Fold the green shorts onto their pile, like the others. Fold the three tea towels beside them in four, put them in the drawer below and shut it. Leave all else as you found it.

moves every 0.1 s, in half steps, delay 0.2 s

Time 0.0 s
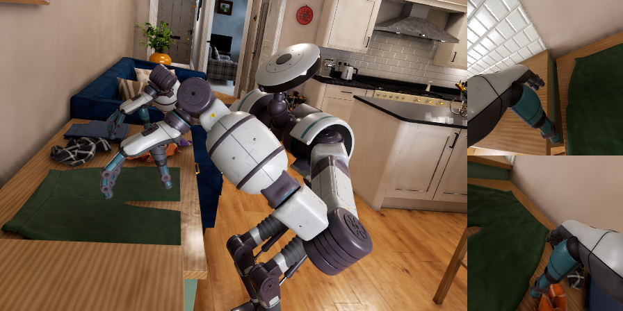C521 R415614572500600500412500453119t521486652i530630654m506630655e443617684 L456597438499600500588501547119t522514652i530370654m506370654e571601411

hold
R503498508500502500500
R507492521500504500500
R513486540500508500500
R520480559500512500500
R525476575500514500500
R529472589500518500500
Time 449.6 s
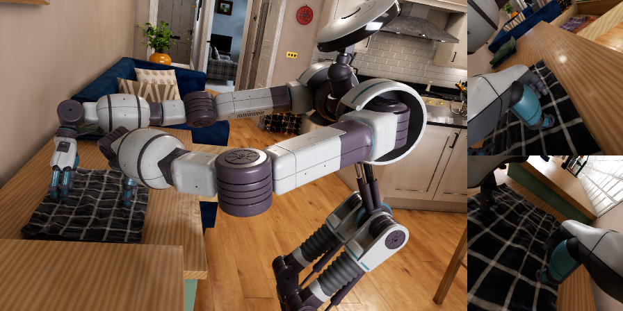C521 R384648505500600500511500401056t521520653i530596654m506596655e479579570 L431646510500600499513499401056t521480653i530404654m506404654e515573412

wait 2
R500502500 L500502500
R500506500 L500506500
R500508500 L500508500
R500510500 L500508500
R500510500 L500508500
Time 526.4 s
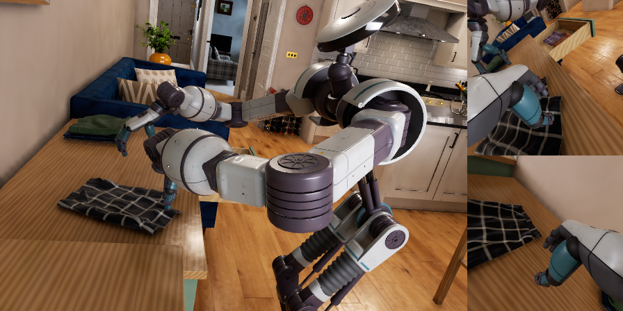C521 R425627562500600501409500458070t521513653i530603655m506603655e518601660 L468637497499600500500501400047t521476653i529409654m506408655e536564387

L511508496501534498500e483506516
L510510498498534499500
L504510500498532499500
L502516501500526500500
L500522500500516500500
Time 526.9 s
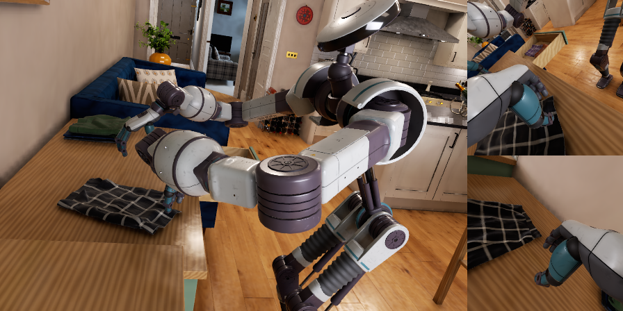C521 R425627562500600501409500458070t521513653i530603655m506603655e518601660 L471639496500600500468500405047t521476653i529409654m506408655e532566391

L501528498498508499500
R500500500 L503526499
L500518500
L499508502
hold
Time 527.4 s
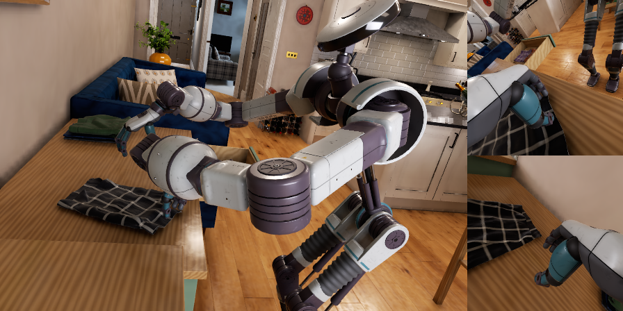C521 R425627562500600501409500458070t521513653i530603655m506603655e518601660 L471645496500600500460500408047t521476653i529409654m506408655e530570394

hold
hold
L500502500
L500504500
L500506500
L500508500
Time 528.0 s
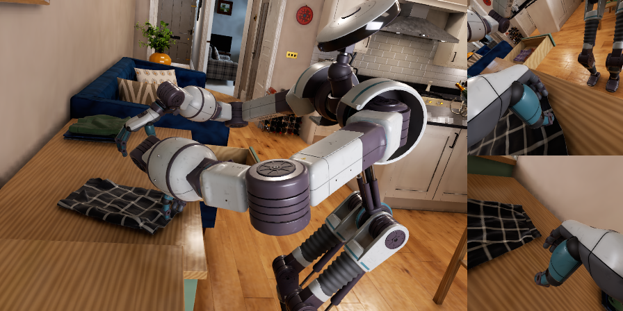C521 R425627562500600501409500458070t521513653i530603655m506603655e518601660 L471646496500600500460500408047t521476653i529409654m506408655e530570394

L500508500
L500508500
L500508500
L500508500
L501508498
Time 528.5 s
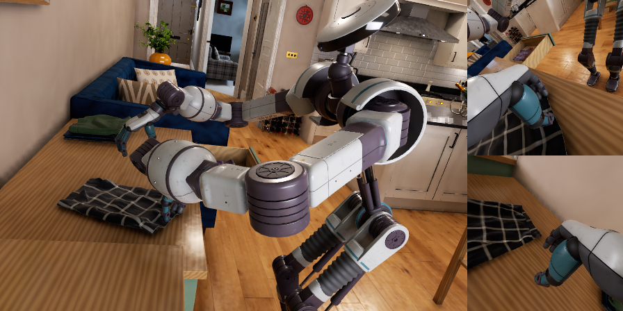C521 R425627562500600501409500458070t521513653i530603655m506603655e518601660 L471648496500600500460500408047t521476653i529409654m506408654e530571394

hold
Lm499499500
Li501499501
hold
Lt500498500i500502500m500502500
L502508501t500496500i500505500m500504500
hold
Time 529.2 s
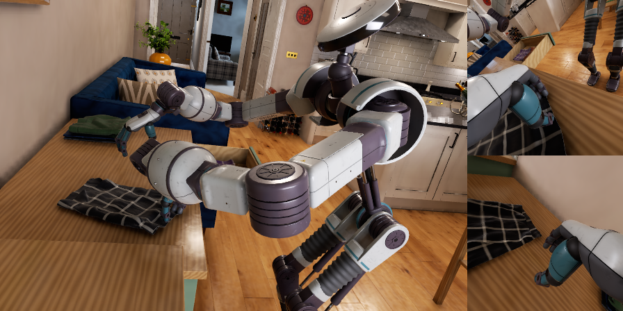C521 R425627562500600500409500458070t521513653i530603655m506603655e518601660 L470648496500600500460500408047t521476653i530409655m505409654e530571394

L500506500t500496500i500505500m500504500
Lt500496500i500505500m500504500
Li500505500m500504500
Lt500496500i500505500m500504500
Lt500496500i500505500m500504500
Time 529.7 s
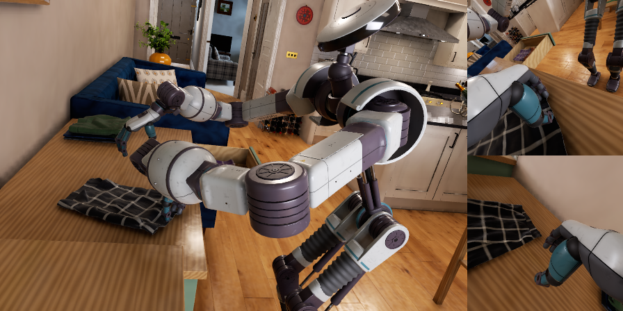C521 R425627562500600500409500458070t521513653i530603655m506603655e518601660 L471648497500600500460500408036t521471653i530415655m505415654e530571394

Lt500496500i500505500m500504500
Lt500496500i500506500m500504500
Lt500496500i500506500m500504500
Lt500495500i500506500m500504500
Lt500495500i500506500m500504500
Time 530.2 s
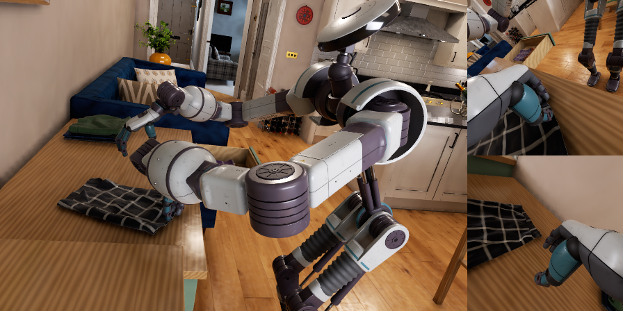C521 R425627562500600500409500458070t521513653i530603655m506603655e518601660 L471648497500600500460500408025t521467653i529422655m505421654e530571394

Lt500495500i500506500m500504500
Lt500495500i500506500m500505500
Lt500495500i500506499m500505500
Lt500495500i500507499m500505500
Lt500495500i500506500m500505500
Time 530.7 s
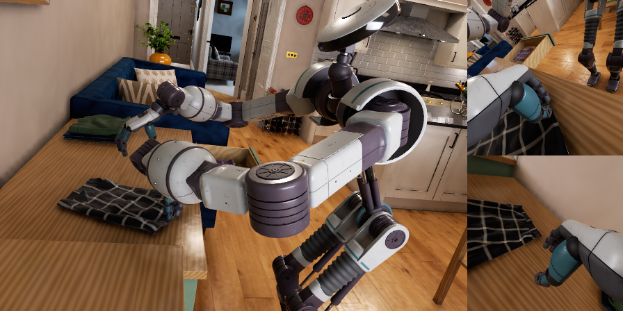C521 R425627562500600500409500458070t521513653i530603655m506603655e518601660 L471648497500600500460500408010t521460653i529430655m505428654e530571394

Lt500494500m500505500
Lt500494500i500505500m500505500
Lt500493499m500505500
Lt500496499m500505500
Lt501492498i500505499m501502499
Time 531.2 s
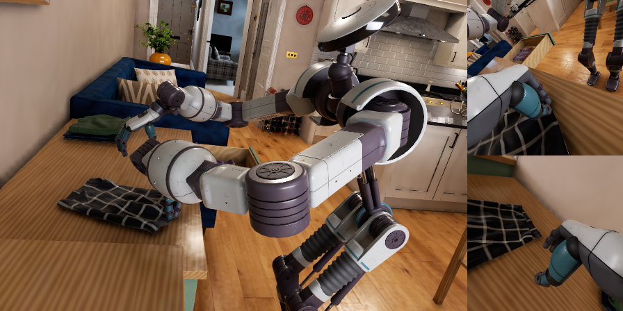C521 R425627562500600500409500458070t521513653i530603655m506603655e518601660 L471648496500600499460499408001t521457654i530436655m505435655e530571394

Lt502477493i499514495m501506497
L501506498t504464486i499523490m501510495
Lt505457481i499526487m501512493
Lm501513493
L502508501i499526487
hold
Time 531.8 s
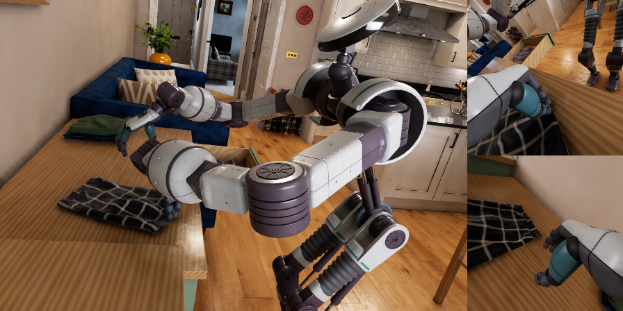C521 R425627562500600500409500458070t521513653i530603655m506603655e518601660 L471648496499600500460499408000t521455654i529437655m506436655e530571394

L501506503
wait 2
L504508502
L504506502
hold
L502508501
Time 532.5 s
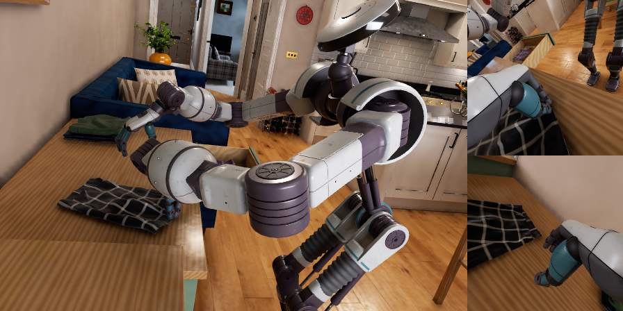C521 R425627562500600501409500458070t521513653i530603655m506603655e518601660 L471648497500600500460499408000t521455654i530438655m505436655e530571394

L501506503
hold
L501508503
hold
L504506502
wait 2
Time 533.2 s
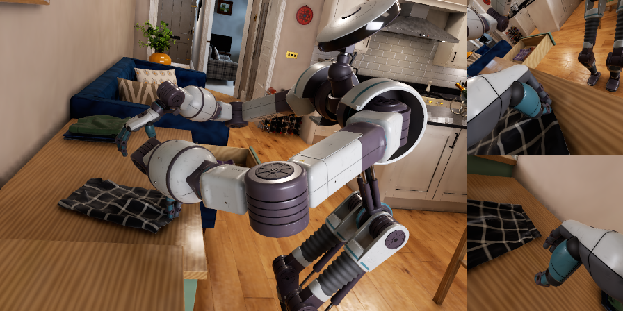C521 R425627562500600501409500458070t521513653i530603655m506603655e518601660 L471648497500600499460499408000t521455654i530438655m505436654e530571395

L500508500
hold
L500506500
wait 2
L500498500
L500496500
L499488502
L498480504502498501500
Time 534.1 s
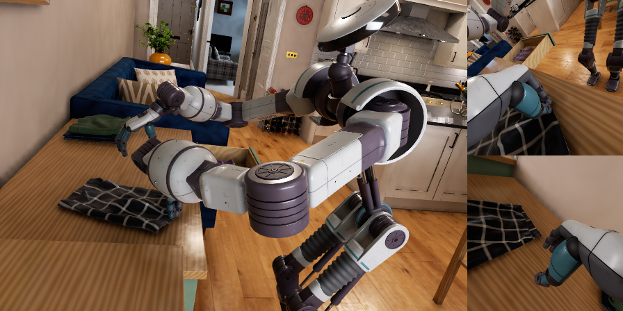C521 R425627562500600500409500458070t521513653i530603655m506603655e518601660 L471647498500600500460500408000t521454654i530438655m506437654e530571395

L497474505502496501500
L498474508501496498500
L499476511
L498482513500498500500
L495486513500494500500
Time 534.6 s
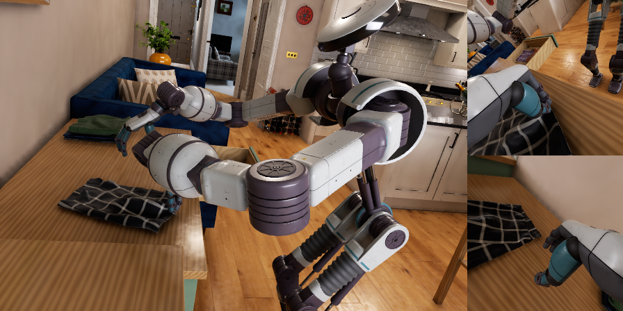C521 R425627562500600501409500458070t521513653i530603655m506603655e518601660 L471641500500600500462500407000t521453654i530438655m506438653e529569394

L496488516500492500500
L495490518500490500500e494490504
L495492522502490501500e493490505
L495494524502490501500
L495496527500490500500
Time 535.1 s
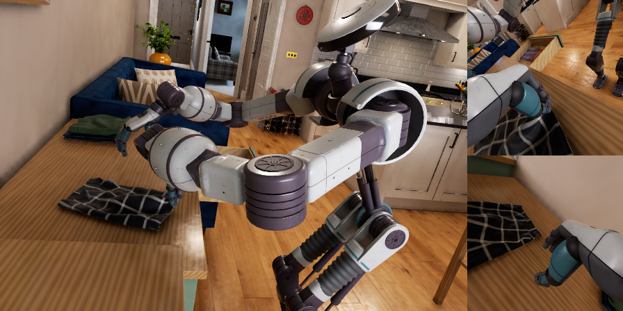C521 R425627562500600501409500458070t521513653i530603655m506603655e518601660 L470638504500600500469500405000t521453654i530438655m506438653e528567395

L495498527500492500500
L495498527500494500500
L496500521502494501500
L497500514
L499500506500498500500
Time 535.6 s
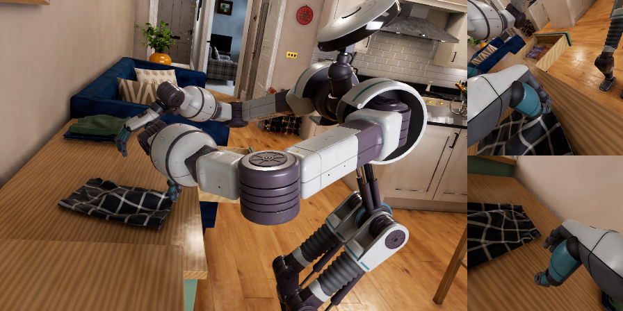C521 R425627562500600501409500458070t521513653i530603655m506603655e518601660 L468637511500600501476501403000t521453654i530438655m506438653e525568398

hold
hold
hold
R499500497500496500500t500501500i500499500m500499500
R497500492500490500500t500505500i500496500m500495500
R496502487500484500500t500508500i500492500m500492500
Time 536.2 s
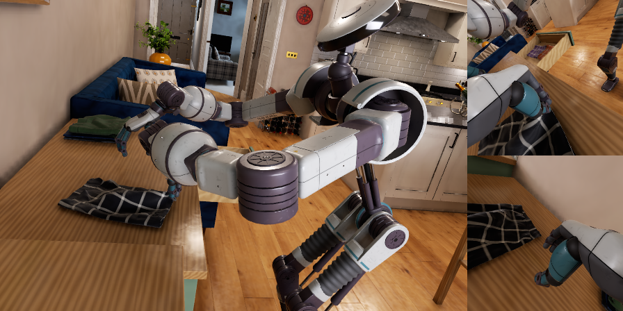C521 R425627562500600501410500457070t521513653i530603655m506603655e518601660 L468637511500600501476501403000t521453654i530438655m506438653e525568398

R493504483500478500500t500511500i500490500m500490500
R493506479500474500500t500511500i500489500m500489500
R492504476500470500500t500510500i500489500m500489500
R490504475500470500500t500509500i500489500m500489500
R490502475498468499500t500509500i500494500m500494500
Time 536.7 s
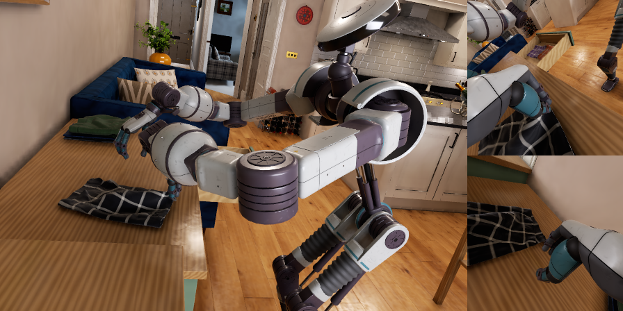C521 R423628557500600501422501437039t522528653i530587655m506586655e515601658 L468637511500600501476501403000t521453654i530438655m506438653e525568398

R490504475498468499500t500509500i500494500m500494500
R490504475500468500500t500503500i500495500
R492504476500470500500t500503500
R492504476500470500500t500504499i500495499m500497499
R492506476500468500500t500501500i500499500m500499500
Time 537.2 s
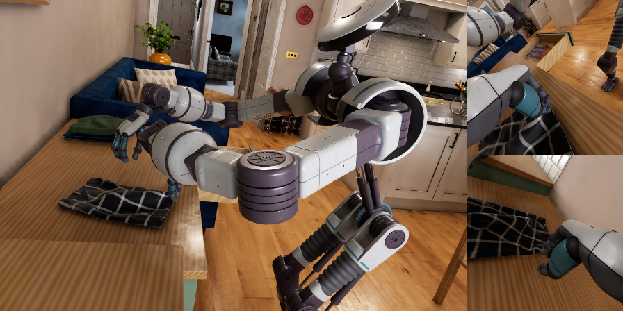C521 R421629551500600501441501419023t522536653i530579655m506579655e510601652 L468637511500600501476501403000t521453654i530438655m506438653e525568398

R490504475500468500500t500501500
R490504475500470500500
R490504475500470500500
R490504475500468500500
R490504475500468500500
